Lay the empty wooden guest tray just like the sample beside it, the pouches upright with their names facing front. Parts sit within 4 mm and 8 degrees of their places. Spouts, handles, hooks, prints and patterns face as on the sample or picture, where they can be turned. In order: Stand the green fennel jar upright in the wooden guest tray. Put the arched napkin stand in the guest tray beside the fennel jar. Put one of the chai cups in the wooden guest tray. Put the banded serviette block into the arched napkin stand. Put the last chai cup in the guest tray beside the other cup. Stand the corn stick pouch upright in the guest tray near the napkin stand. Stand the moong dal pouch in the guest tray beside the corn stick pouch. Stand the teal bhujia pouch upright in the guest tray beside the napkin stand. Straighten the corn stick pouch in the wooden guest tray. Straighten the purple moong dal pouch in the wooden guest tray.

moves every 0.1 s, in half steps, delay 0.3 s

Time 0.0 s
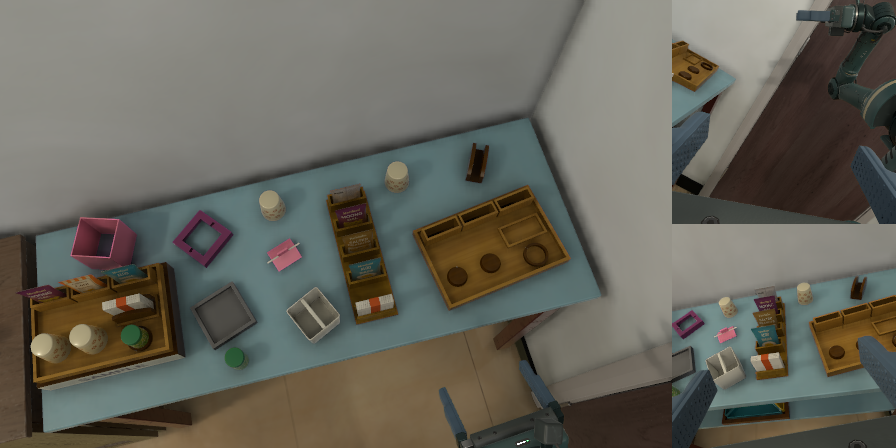C569 R537715274473549583595501530110e601745220 L431738233595507531531468410110e378789164

hold
B503500499
B512501497
B525502494
B538503491
B548503489
B555503487
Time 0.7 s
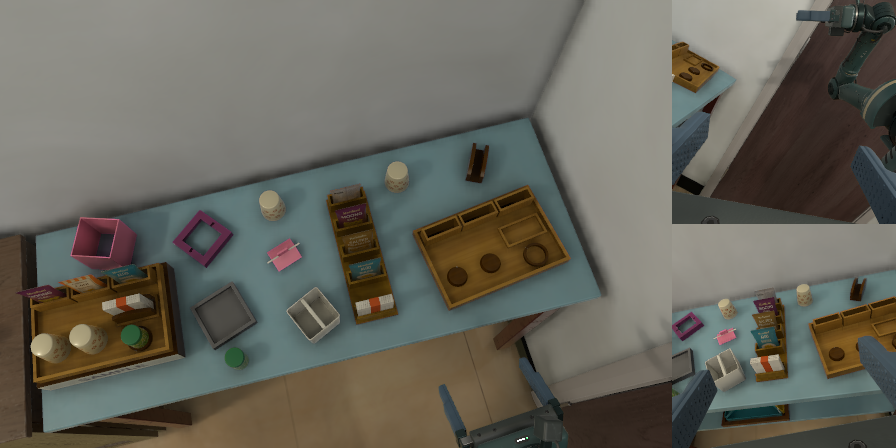C569 R537715276473549583595501530110e600745221 L431738236595507530531469410110e377789166

B560504486
B563504485
B564504485
B562504486
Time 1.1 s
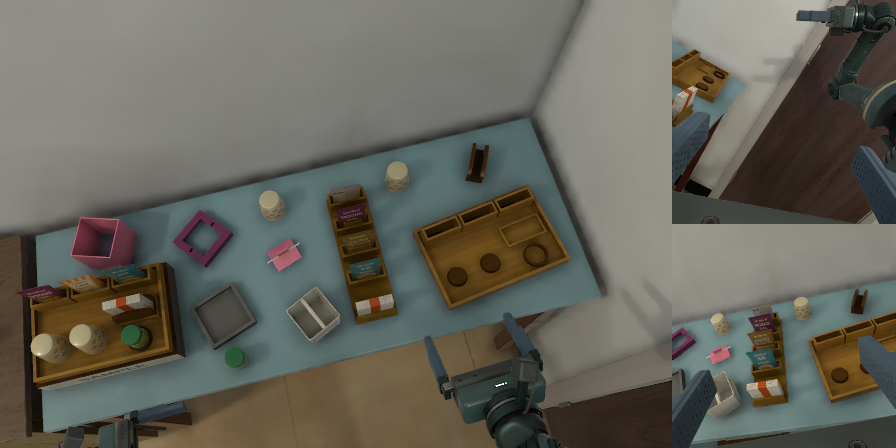C569 R533715295476549584596501526110e595745236 L425738258596507527527469409110e370789188

B556504487
B548503488
B539502491
B529502493
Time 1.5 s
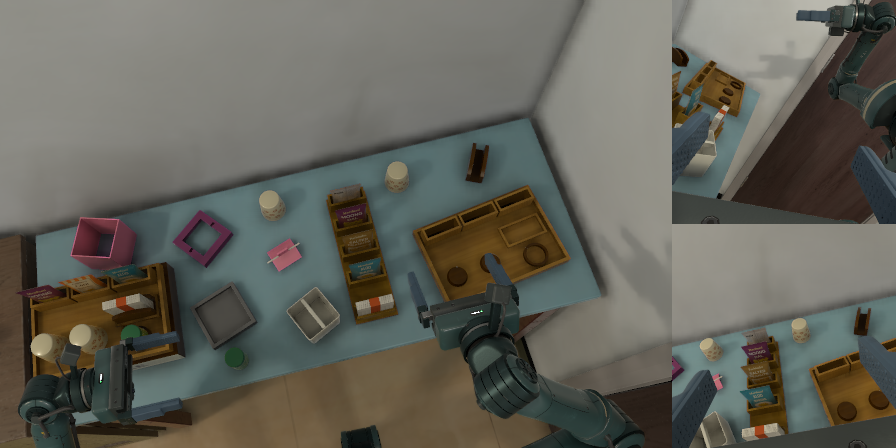C569 R528716318480549585598501522110e587745256 L419739286597507522523468408110e361789218

B516501496
hold
hold
hold
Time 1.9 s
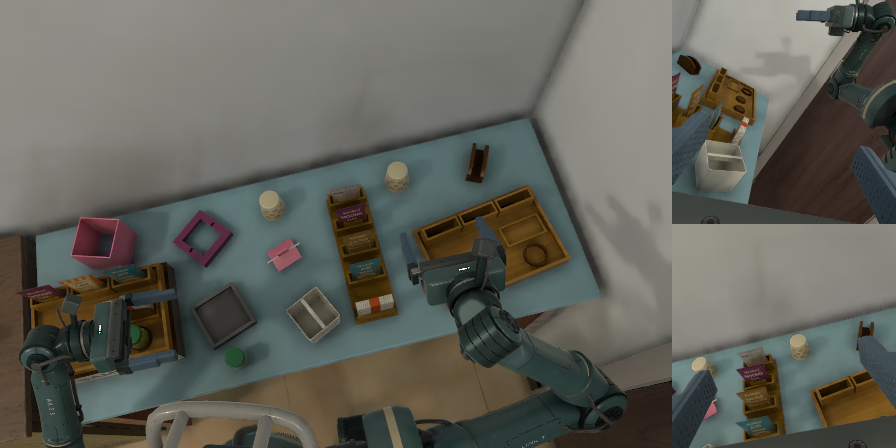C569 R526716332482549585598501519110e583745270 L416739302598507520521468407110e356789238

hold
hold
hold
hold
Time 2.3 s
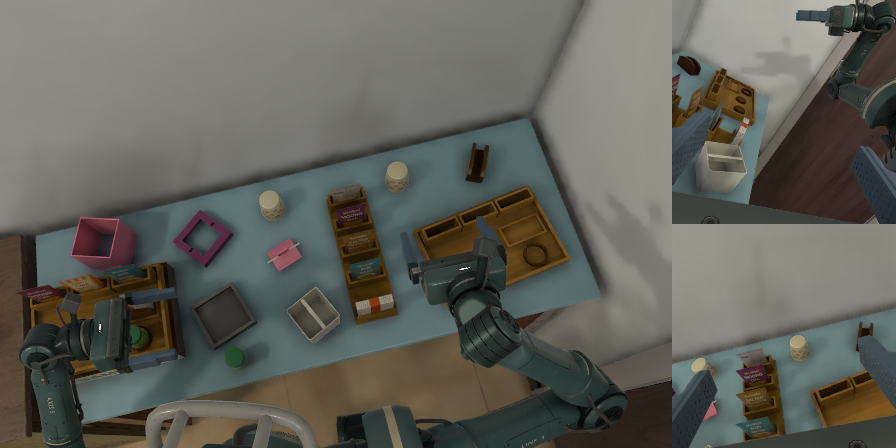C569 R526715331482549585598501519110e583745270 L417738302598507520521468407110e356789240

E488505
E468515
E451523
E451523
hold
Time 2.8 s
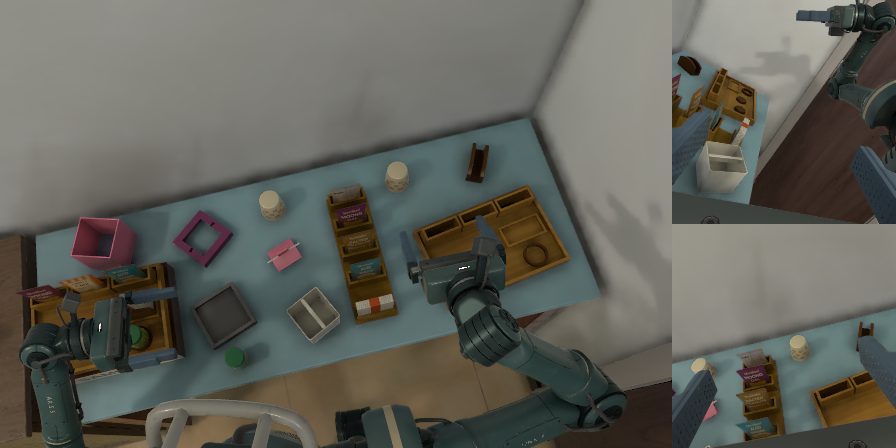C569 R526715331482549585598501519110e583745270 L416738302598507520521468407110e356789240

hold
hold
hold
hold
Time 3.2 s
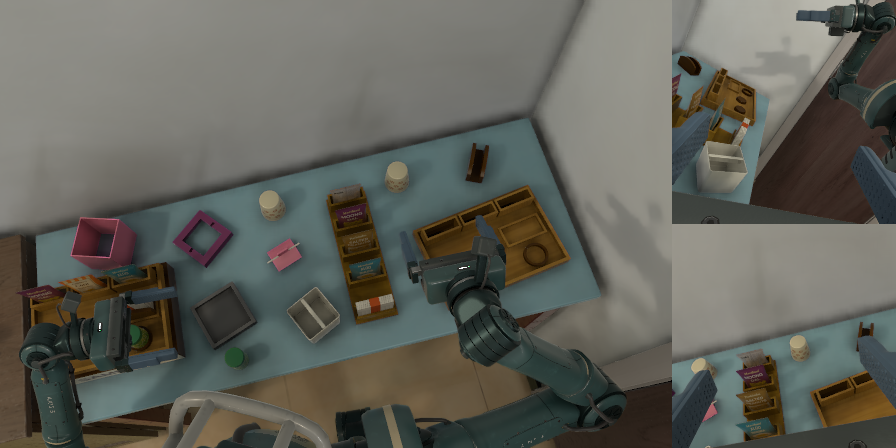C569 R526715331482549585598501519110e583745270 L416738302598507520521468407110e356789240

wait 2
R491506496500496500460
R481516499499490498460
R475530524498480499460
R471542545495470497460
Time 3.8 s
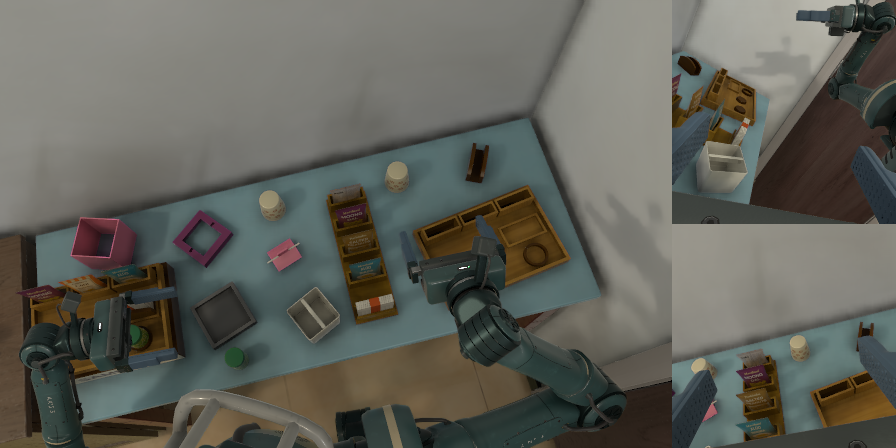C569 R526715331482549585598501519110e583745270 L416738302598507520521468407110e356789240

R449556541495462497467
R423564522495456495500
R406566506495454495500
R398566498495452495500
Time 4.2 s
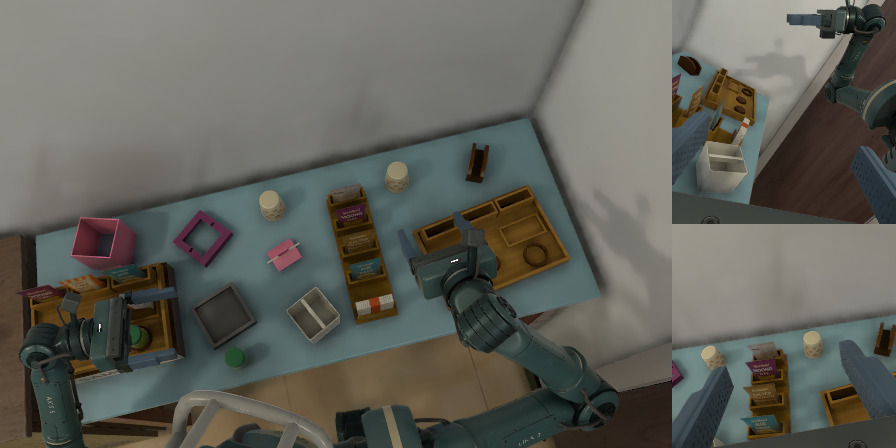C569 R521721336471551581594501533079e582750271 L416738302598507520521468407110e356789240

R391566489496454495500e496488522
R387566482497454497500e478506541
R381566469495452495500e457536562
R377568455495452495500
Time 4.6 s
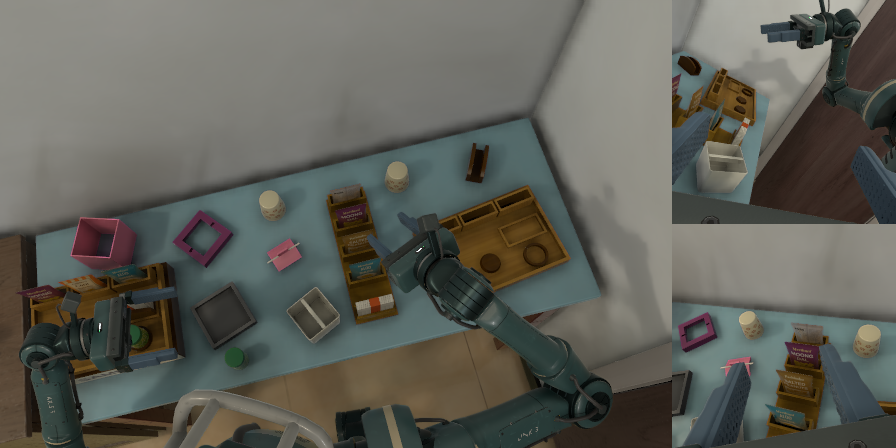C569 R502736339448556565578499563055e581751272 L416738302598507520521468407110e356789240

R377568439496452495500
R382566427498452492500
R391566416498452492500
R400568410498452494500
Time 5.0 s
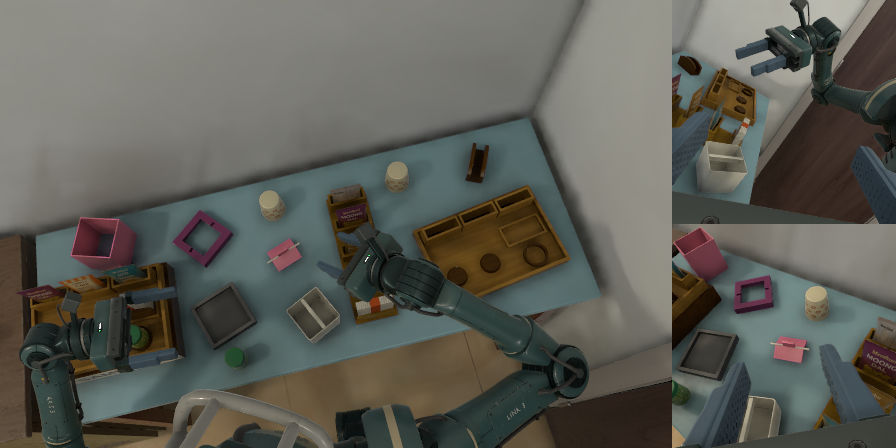C569 R477750333432560542552500585055e573757284 L417738302598507520521468407110e356789240

R411566411498452494500
R418566415498452492500
R421566427500454492500
R423566439500454494500
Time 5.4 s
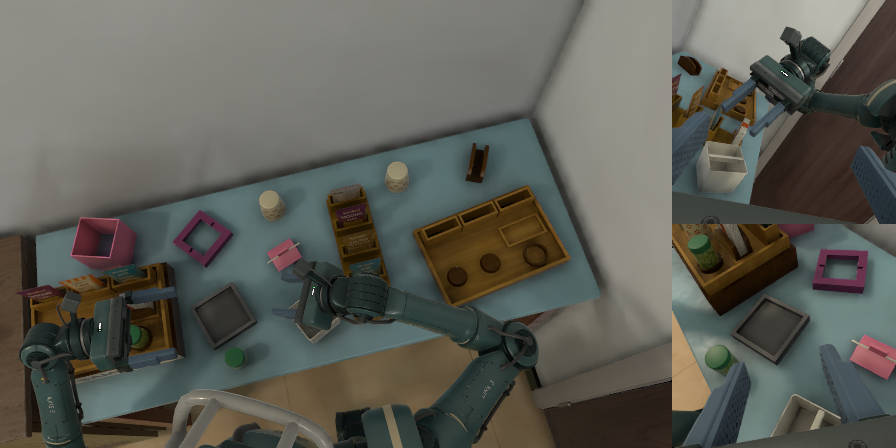C569 R453765315425564515518499598055e557770293 L416738302598507520521468407110e356789240

R431558453500458494500
R441550467500466494500
R457534479499476496500
R474520489499486498500
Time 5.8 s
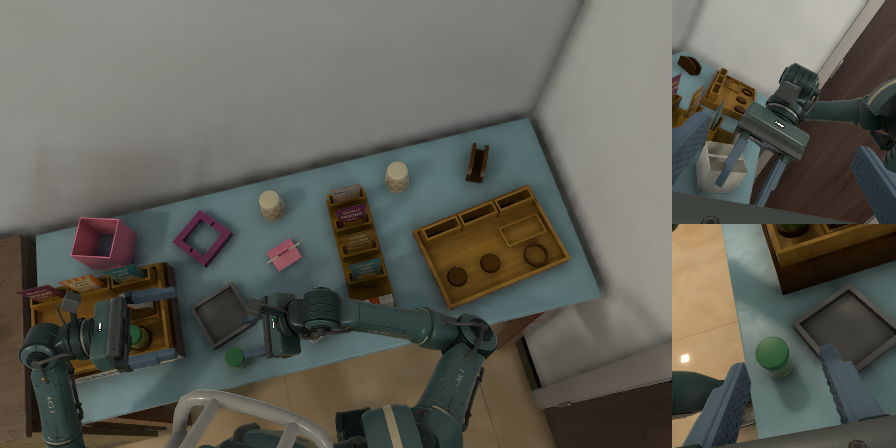C569 R435780299428568488483499599055e541778298 L416738302598507520521468407110e356789240

R490510494500494500500
R498504499500498500500
hold
hold
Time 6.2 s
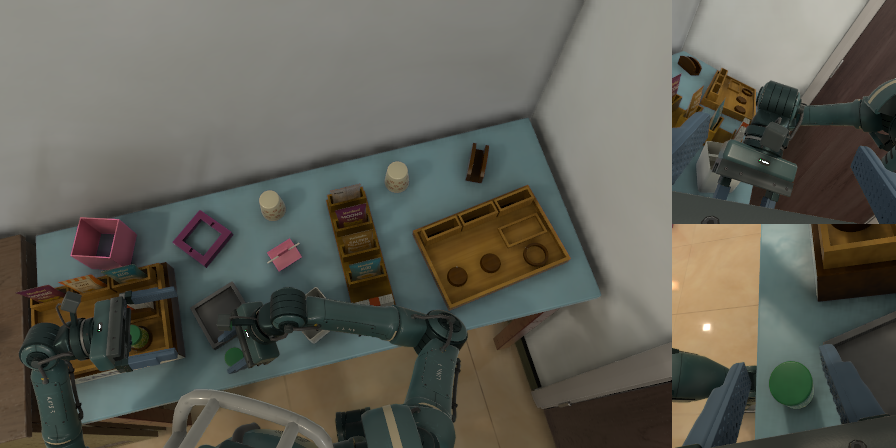C569 R425787294434571474464500593055e529780300 L416738302598507520521468407110e356789240

R500508500500500500497
R498520501
R498534501500502500497
R498542501
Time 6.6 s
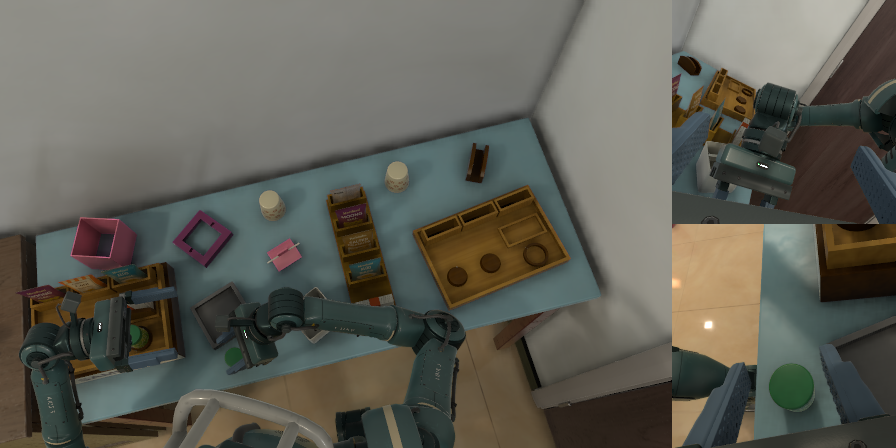C569 R425788294434571474463500593055e529781300 L416738302598507520521468407110e356789240

R500544500500500500497
R500538500
R502530499500500500497
R502520499
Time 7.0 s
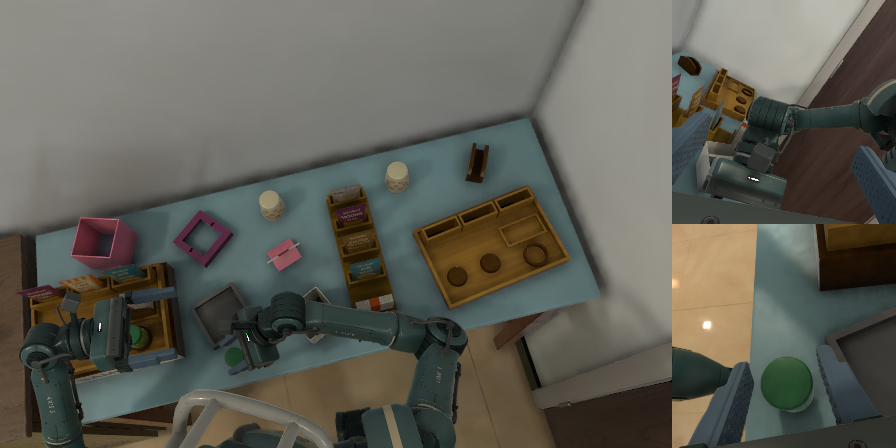C569 R425796294434571474464500593047e530783298 L416738302598507520521468407110e356789240

R500510500
hold
hold
R500500500500500500497
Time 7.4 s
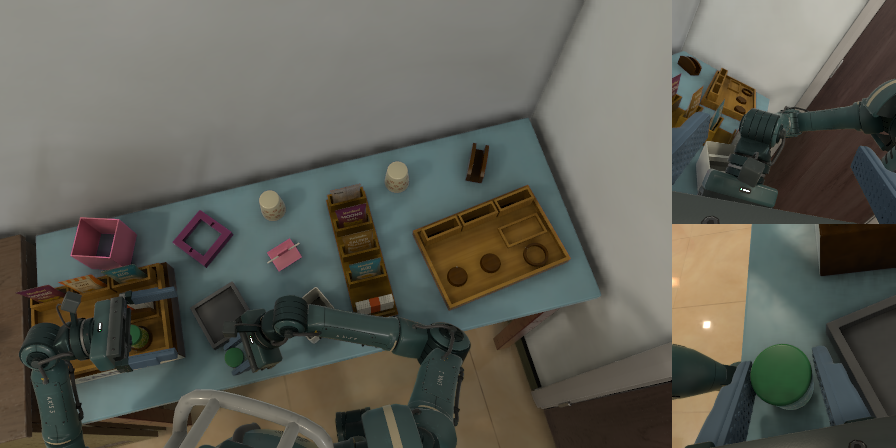C569 R425801294434571474463500593044e532785295 L416738302598507520521468407110e356789240

hold
R500500500500500500497
hold
R500500500500500500497
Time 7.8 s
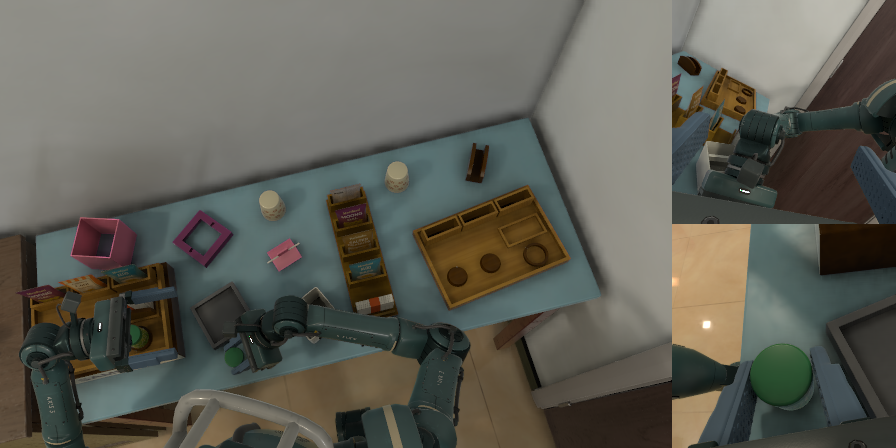C569 R425802294434571474463500593041e532785295 L416738302598507520521468407110e356789240

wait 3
R500486500
R500470500
R503444503500502500500
R512422507500504500500
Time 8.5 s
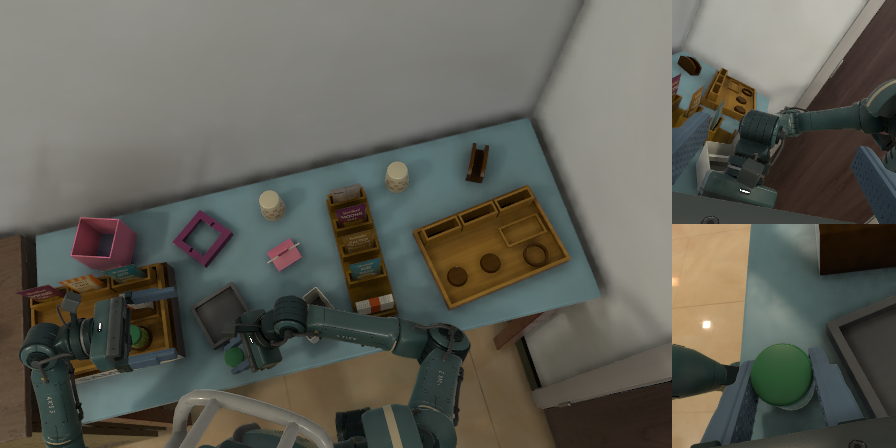C569 R425802294434571474463500593038e532785295 L416738302598507520521468407110e356789240

R535408513500510500500
R561410524500518500500e543468513
R591440535500526500500
R609472540500530500500
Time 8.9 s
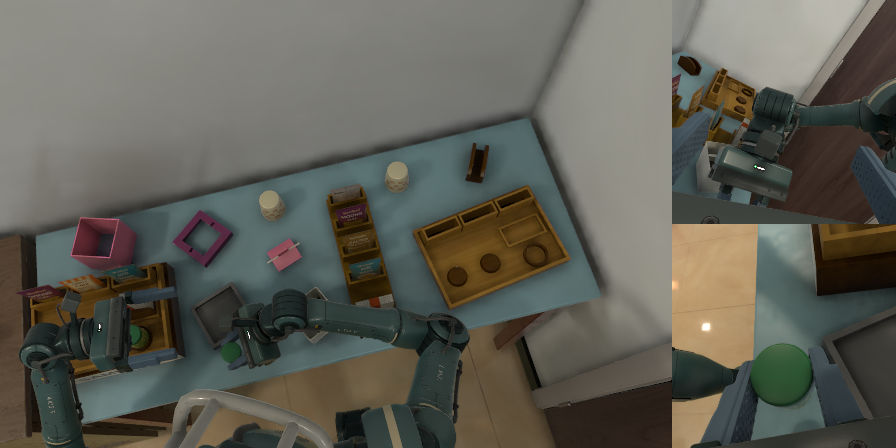C569 R427788295434571476466500594038e531781299 L416738302598507520521468407110e356789240

R618494544500534500500
R621502545500534500500
R623506545500534500500
R618504544500534500500
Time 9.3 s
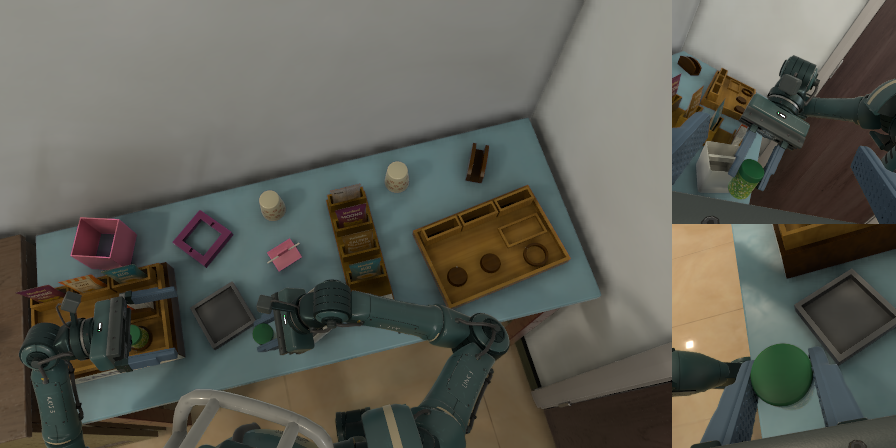C569 R447777302430571490485500599038e547774297 L416738302598507520521468407110e356789240

R593504534500526500500
R568504527500520500500
R558502523499516498500
R558502521499514498500
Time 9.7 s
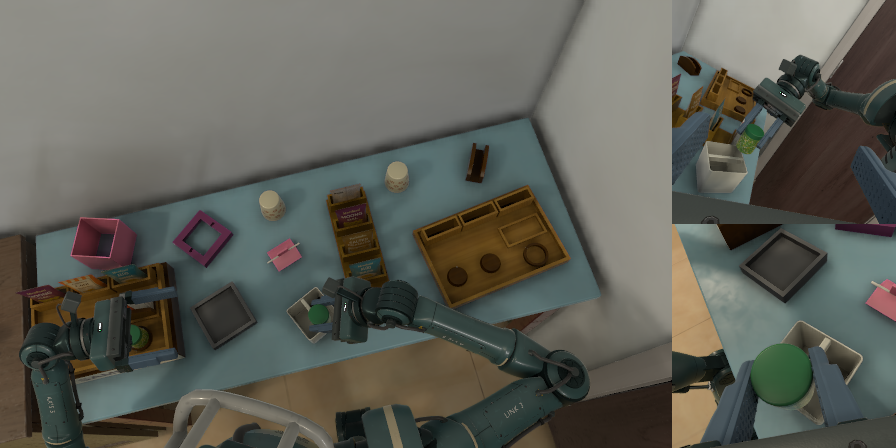C569 R470777310429570506508500600038e575759278 L416738302598507520521468407110e356789240

R558502521500516500500e518328474
R563502524502518499500e499330475
R570500528502520499500
R579500530502522499500
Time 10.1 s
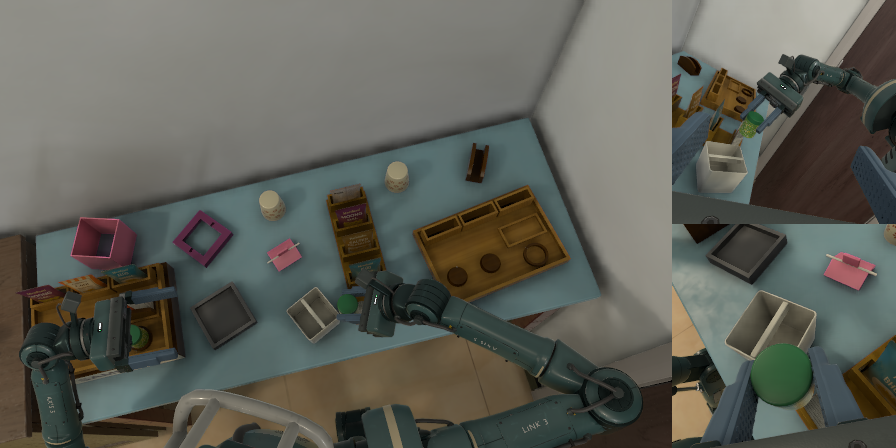C569 R485778316431571515522501598038e585736268 L417738302598507520521468407110e356789240

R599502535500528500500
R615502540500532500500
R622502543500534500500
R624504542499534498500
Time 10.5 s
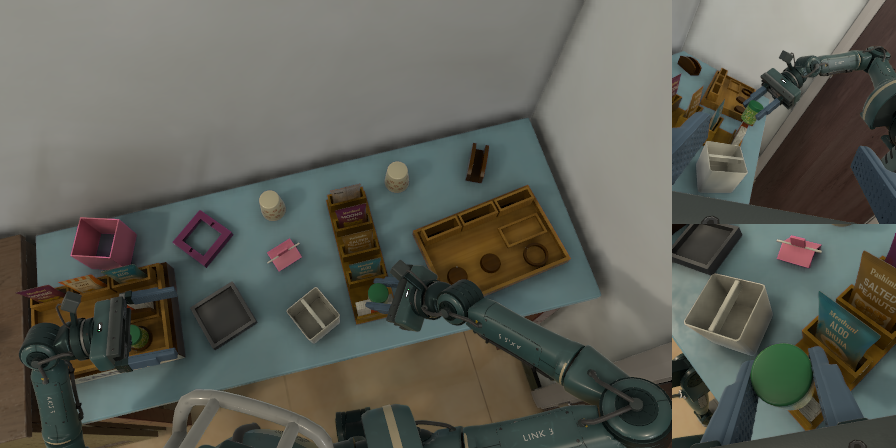C569 R501778322434571527537500593038e585708261 L416738302598507520521468407110e356789240

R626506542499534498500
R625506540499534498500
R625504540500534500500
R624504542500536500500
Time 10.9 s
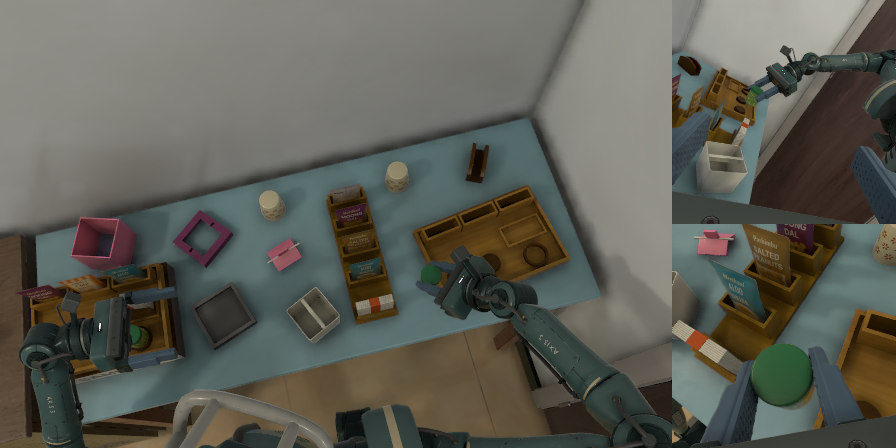C569 R528779332443571543560500580038e585704249 L416738302598507520521468407110e356789240

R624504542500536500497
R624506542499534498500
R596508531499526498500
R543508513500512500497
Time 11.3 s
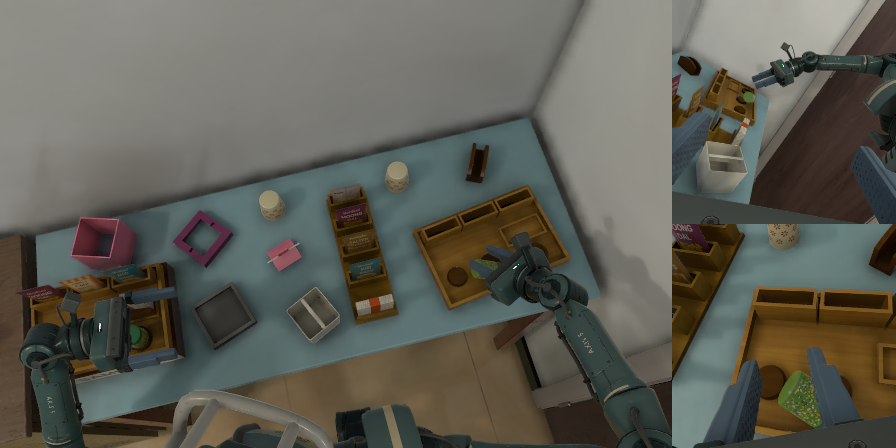C569 R555780341456570556579500562036e586705244 L416738302598507520521468407110e356789240

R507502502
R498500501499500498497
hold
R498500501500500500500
